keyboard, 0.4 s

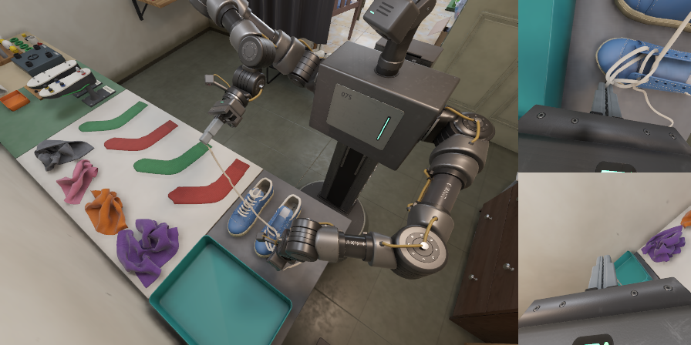R -163 472 434, -56 26 -78, -57 56 60, 1. L 23 844 233, -21 97 15, 59 0 81, 2. Base. Camera 920, -4 83 56, 100 4 0

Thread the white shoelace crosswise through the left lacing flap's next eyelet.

R> x1 L> a4 r12 w3 x2
